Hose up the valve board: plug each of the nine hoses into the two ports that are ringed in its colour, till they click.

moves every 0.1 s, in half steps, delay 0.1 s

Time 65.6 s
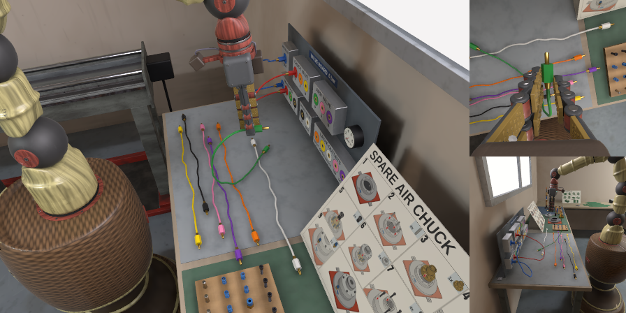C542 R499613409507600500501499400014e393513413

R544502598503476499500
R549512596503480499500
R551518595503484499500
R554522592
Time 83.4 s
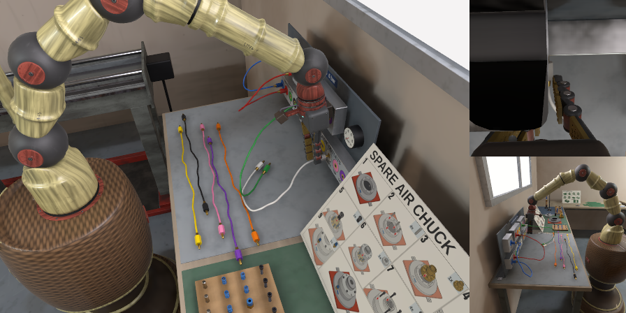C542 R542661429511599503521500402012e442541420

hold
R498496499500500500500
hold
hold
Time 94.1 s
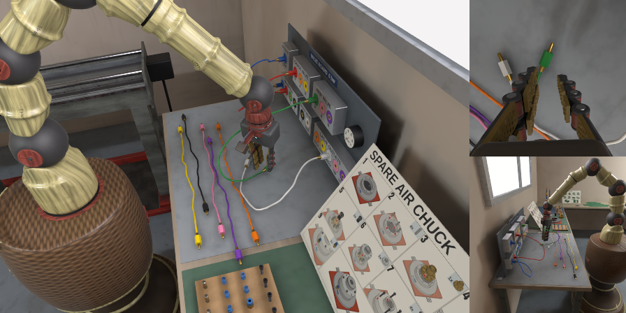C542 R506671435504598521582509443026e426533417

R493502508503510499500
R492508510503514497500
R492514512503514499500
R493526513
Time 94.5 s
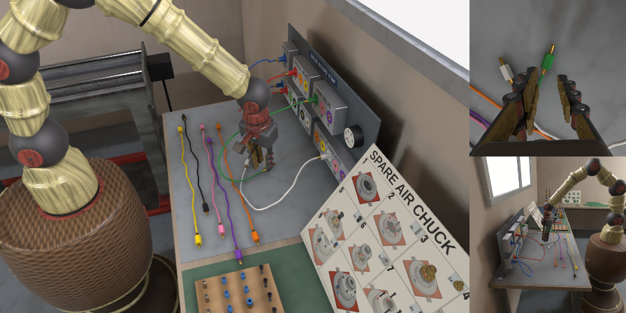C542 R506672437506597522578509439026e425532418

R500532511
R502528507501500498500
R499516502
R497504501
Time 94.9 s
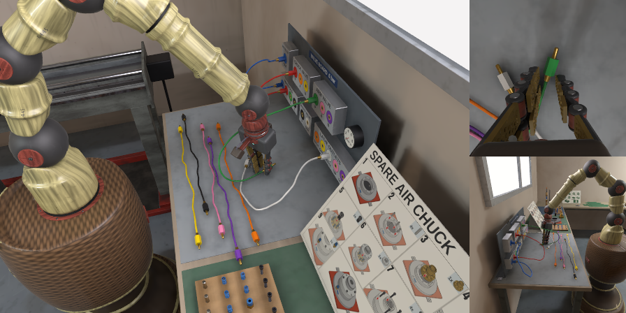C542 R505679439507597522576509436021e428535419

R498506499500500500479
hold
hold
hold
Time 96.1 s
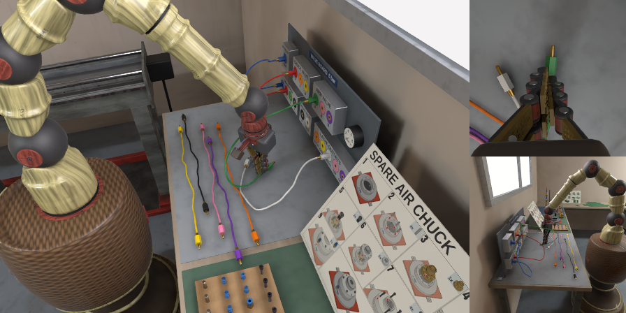C542 R505679439507597523576509436000e428536419

hold
R499506497
R498498499500500500500
hold
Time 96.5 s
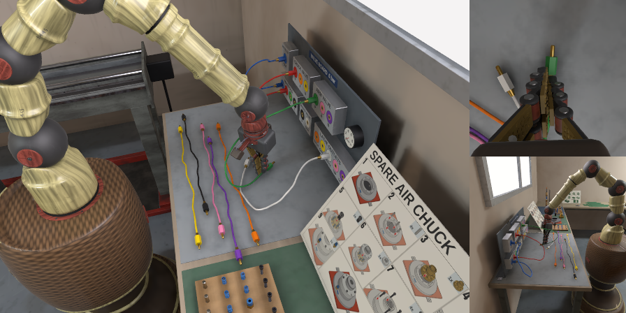C542 R505679439507597523576509436000e428536419

hold
hold
hold
R498498499500500500521
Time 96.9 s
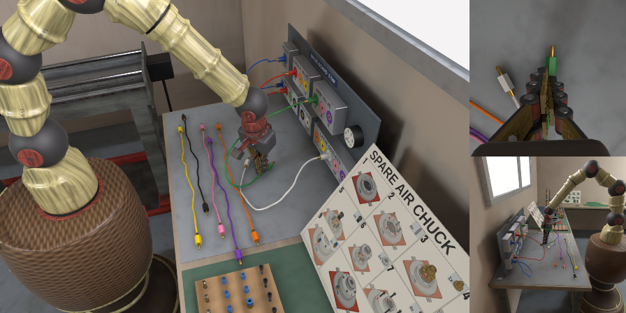C542 R505679439507597523576510436000e428535419

hold
hold
hold
hold
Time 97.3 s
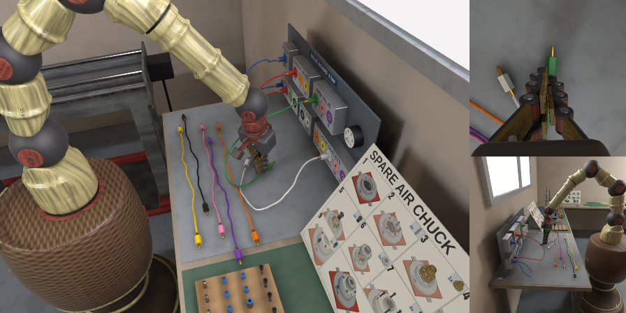C542 R505679439507597523576510436002e428535419

hold
hold
hold
R499494497
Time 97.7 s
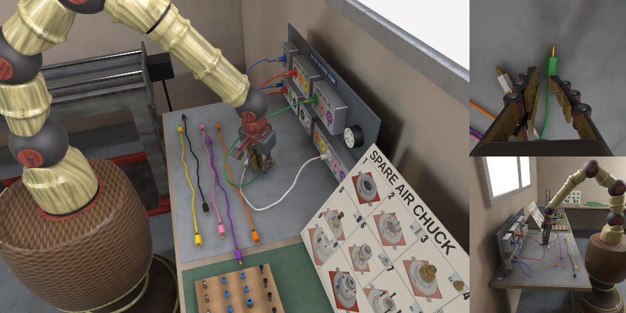C542 R505679439507597523576510436025e428535419

R497486497
R498478495
R496468492
R494464492
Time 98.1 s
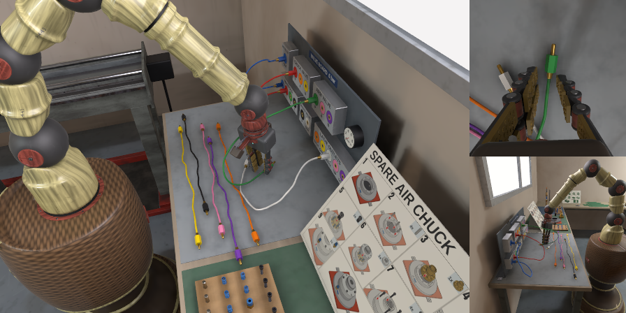C542 R505677439507597523576510436027e427534418

R496468494
R497476497
hold
R498494499
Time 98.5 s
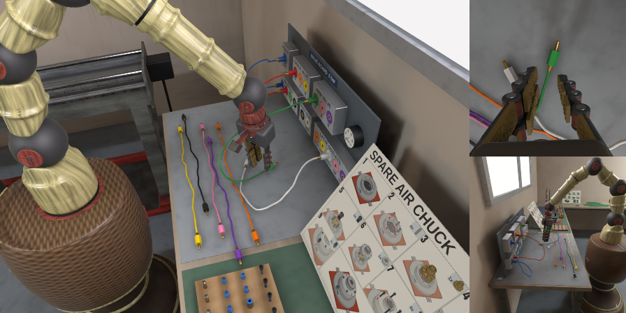C542 R505671437507597523576509436027e423531418

hold
hold
R499500502500510500495
R502502505500520500500
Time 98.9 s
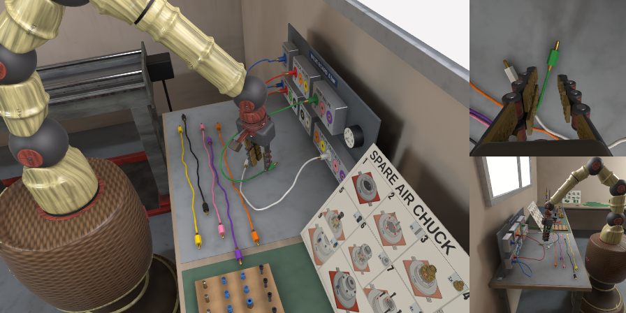C542 R505670437507597523576510435027e423531418

R502504507500522500500
R501502504499522497500
R501502504499522497500
R502502505500522500500
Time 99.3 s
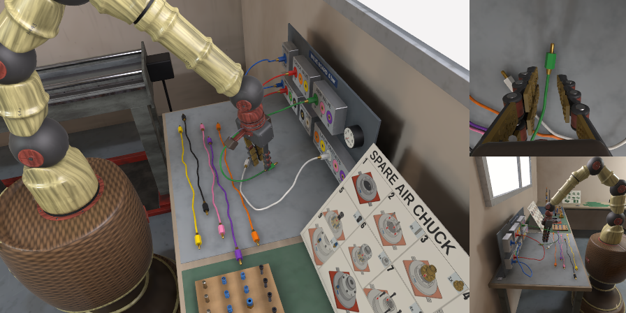C542 R505672439511597521564509424023e422531419

R506514508500524500500
R507528509500522500500
R504532508500514500500
R504526506
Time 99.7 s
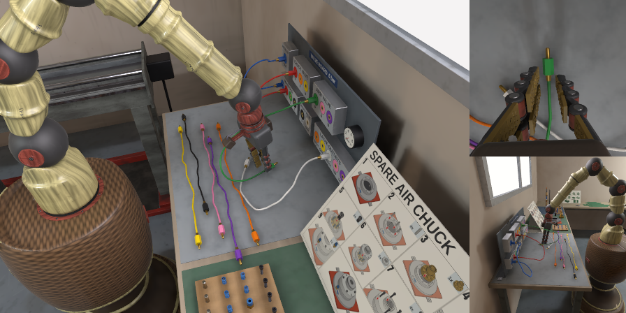C542 R507677440514597518551509414022e424532420

R501516503
R499508502
hold
hold
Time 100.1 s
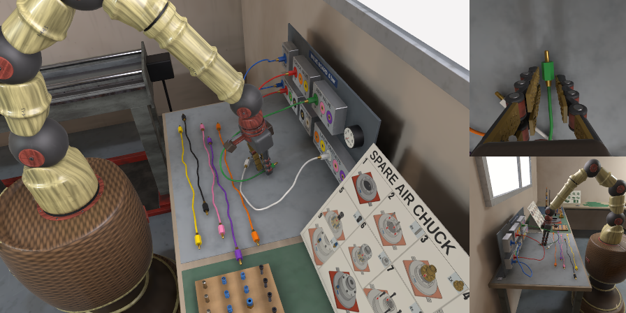C542 R507680441514597518550509414022e427535421

R498502499500500500478
hold
hold
hold
hold
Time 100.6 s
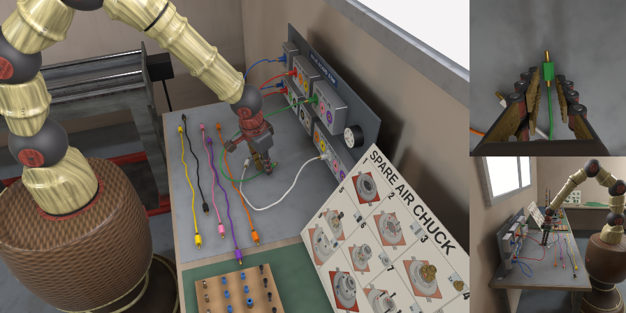C542 R507680441514597518549509414018e427535421

R501502498499498497500
hold
hold
hold
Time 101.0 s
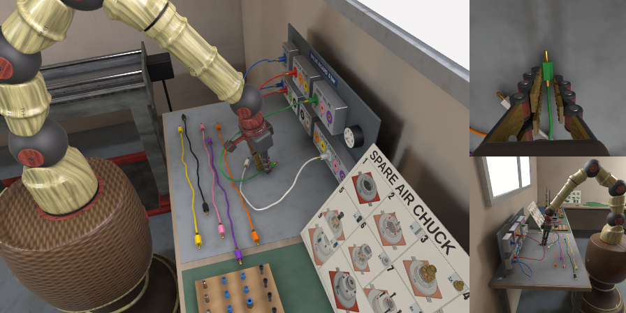C542 R507680441514597518550509414014e427535421

hold
hold
hold
R498488495
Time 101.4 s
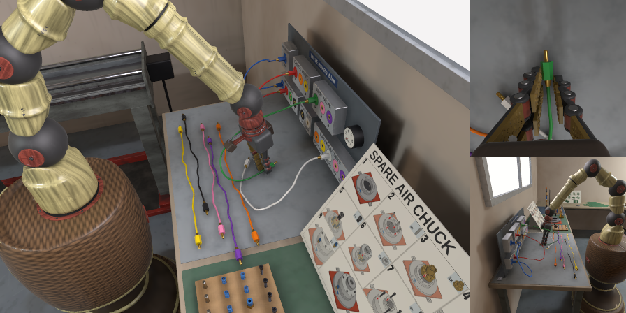C542 R507680441514597518550509414014e427535421

R493472495
R482450508498502499500
R474428525498504499500
R467418546496506501500
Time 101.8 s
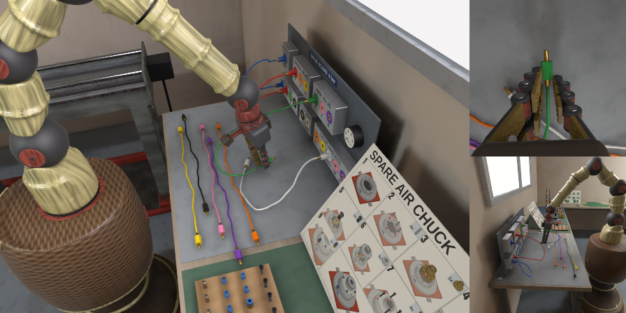C542 R505673442515597517549508413013e423531421

R463418561495510502500
R464420570493512502500
R464424572493512502500
R466426577495512502500
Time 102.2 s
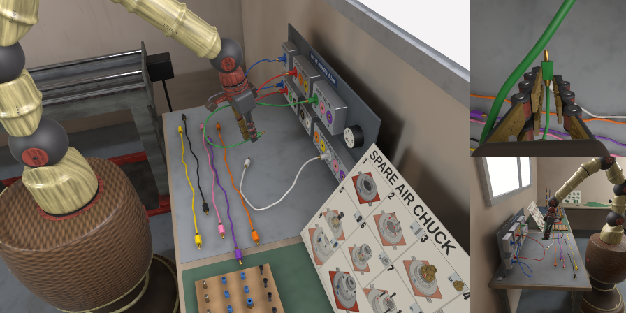C542 R498656455516598511542503409013e409523425

R467428580495512502500
R471430581495512502500
R474432584495512502500
R479438590495512502500
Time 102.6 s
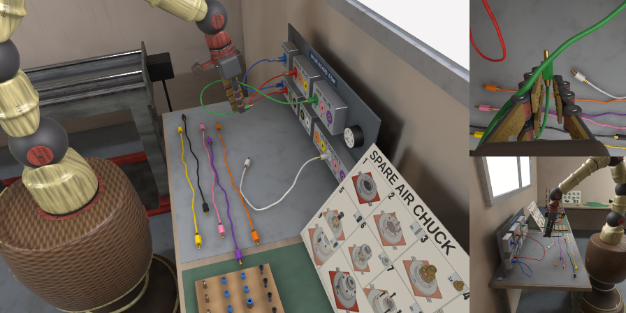C542 R490639475516599504533498406013e398518430

R484446592495510502500
R496458594497510503500
R511474593497512503500
R531500581495512502500
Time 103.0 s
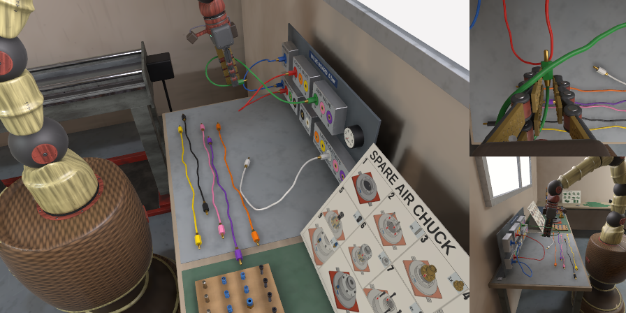C542 R489630496515599498524494403013e402520439

R547528564496510501500
R564554540497508501500
R573566522500506500500
R575576510
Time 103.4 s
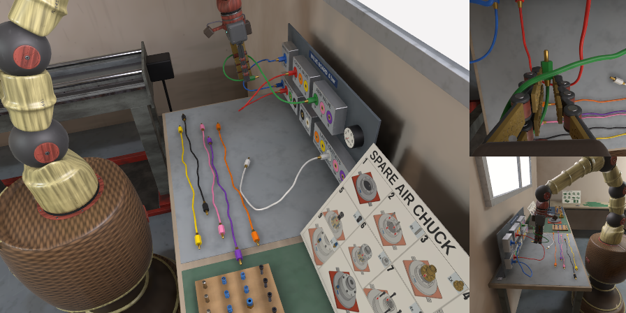C542 R500639506512599493519491402013e413527450

R573576503
R568572501
R561564501
R547546500
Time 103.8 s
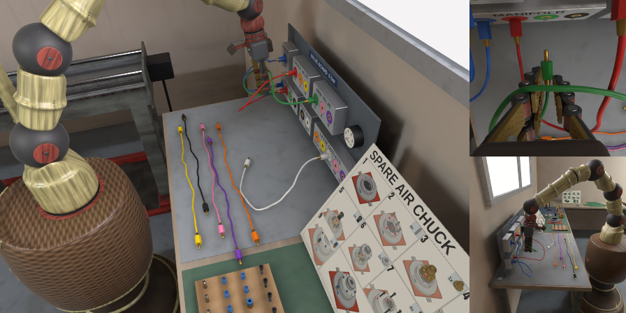C542 R517657508512599493518491402013e430542458

R530528498
R512510496
hold
hold
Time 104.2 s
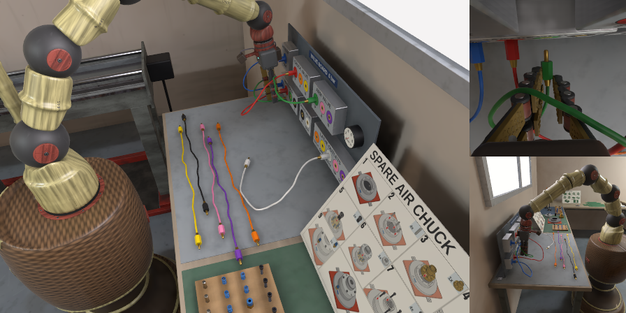C542 R521661509513599494518491402013e434545459

hold
hold
hold
R501496496
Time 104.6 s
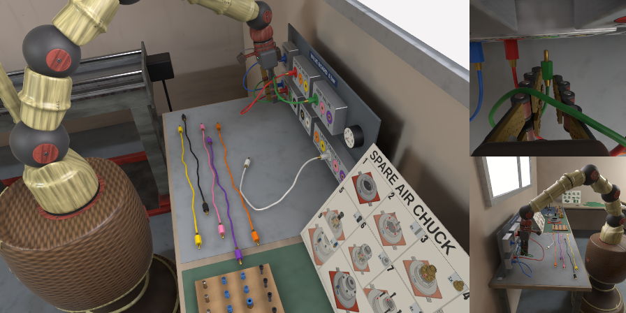C542 R521661509513599494518491402013e434545459

hold
R499496496
hold
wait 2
R505494498500498500500
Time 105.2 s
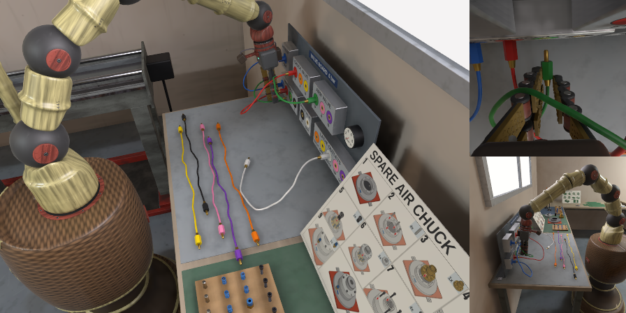C542 R521661508513599494518491402013e434545459

R511492500500496500500
R513494500
R511496500
R511496500
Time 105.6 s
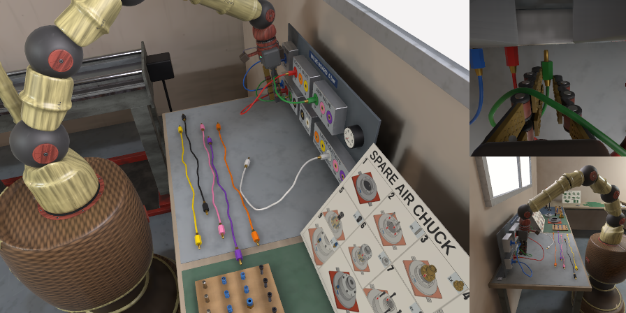C542 R524661509513599494520491402013e435546459

R511496500
R513496500
R513494500
hold
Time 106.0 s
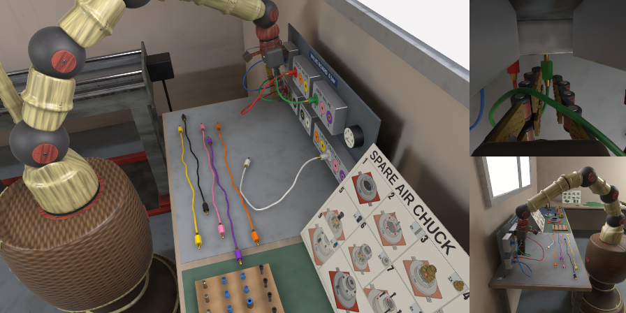C542 R526661509513599494520491402013e437547460

R504496499
hold
hold
R499496497500500500500
hold
